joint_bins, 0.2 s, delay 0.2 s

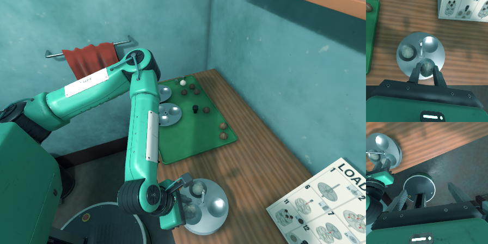R joints 124 51 -96 118 -62 98 -112, 451 -220 302, 0 0 -100, 0 -100 0, 110. L joints 105 13 -104 113 -111 83 107, 539 -30 132, 52 4 -85, 6 -100 -1, 33. Torso joints 525. Base. Camera 517 -195 706, 8 66 -74, 99 -16 -4

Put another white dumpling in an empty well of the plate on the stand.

128 128 128 128 128 128 128 255 128 128 128 128 128 128 128 71 128 128 128 128
